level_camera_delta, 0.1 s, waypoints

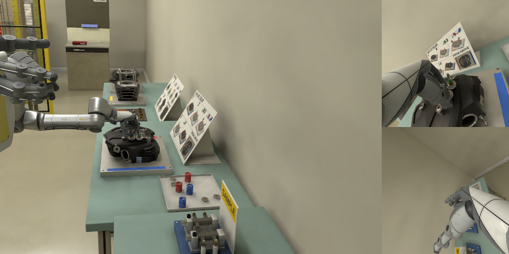R -237 117 611, 91 5 41, 36 40 -84, 104, tips 9 -10 133, 25 112 135, 7 113 135, -11 113 131. L -242 630 1578, 19 94 27, -67 32 -66, 1, tips 18 -38 122, 19 -64 123, 7 -47 80, -11 -44 71. Base. Camera 790, 2 35 94, 100 -5 0

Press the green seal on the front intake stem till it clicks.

R500500499500500500500 L500499500499501500499t501494497i501506497m500500498r500500498 B500500500
